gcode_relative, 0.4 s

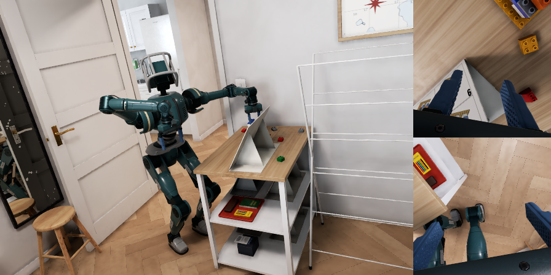R 409 -255 997, 0 0 -100, 0 -100 0, 110. L 411 422 902, 1 -1 -100, 58 81 0, 52. Base. Camera 1715 -1082 1531, -73 60 -33, 67 73 -17

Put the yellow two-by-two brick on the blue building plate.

T2 G91 G1 X2.8 Y19.6 Z1.8 A0.0 B0.0 C3.2 S51.6
